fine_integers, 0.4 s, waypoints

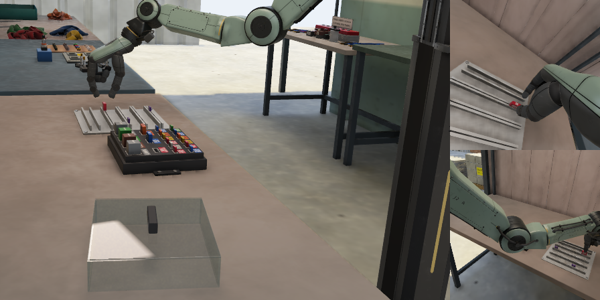R 782 -179 921, 5 1 -100, 98 19 5, 11, tips 19 35 149, 20 77 150, 8 53 89, -13 48 80. Base. Camera 464 1461 1269, -2 -96 -29, -100 1 6
78242,-17866,92123,19767,24053,641,1118,1917,3471,14903,2049,7728,15024,824,5268,8901,-1345,4825,7979,0,0,0

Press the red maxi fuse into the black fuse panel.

78069,-17515,90508,19762,24024,630,315,1918,4093,14903,2100,7170,15025,820,5274,8918,-1349,4844,7908,2,-1,2
